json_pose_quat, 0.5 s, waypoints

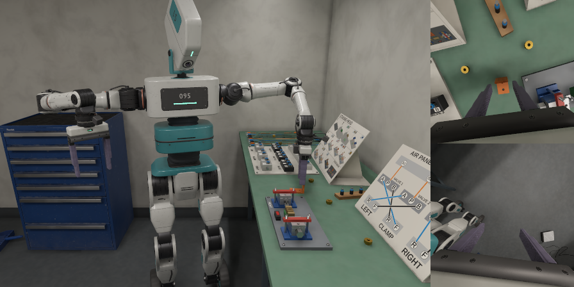R 345 -369 209, 0 0 -100, 44 -90 0, 100. L 323 485 63, 0 -1 -100, 92 -40 0, 58. Base. Camera 1416 -159 602, -93 21 -29, 23 97 -2
{"right": {"position": [0.345, -0.369, 0.209], "rotation": [0.001, 0.975, 0.224, 0.000], "gripper": 0.100}, "left": {"position": [0.323, 0.485, 0.063], "rotation": [0.002, 0.836, 0.548, -0.002], "gripper": 0.058}, "base": [0.000, 0.000, 0.000]}

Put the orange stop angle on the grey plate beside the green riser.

{"left": {"position": [0.323, 0.485, 0.014], "rotation": [0.002, 0.836, 0.548, -0.001]}}
